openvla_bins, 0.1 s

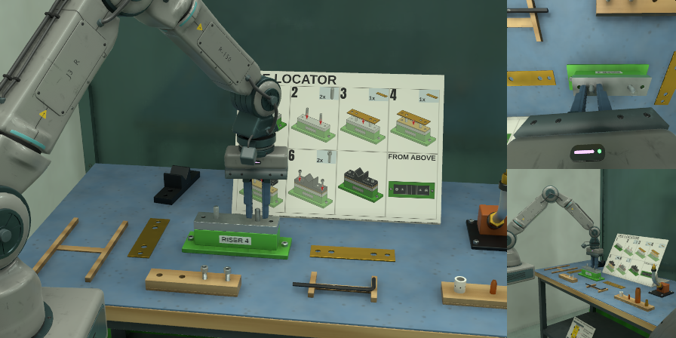R 7 77 1426, 1 92 39, -100 -1 7, 19. Base. Camera 716, -1 -92 -40

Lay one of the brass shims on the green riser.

127 120 124 128 128 128 55 128 128 128
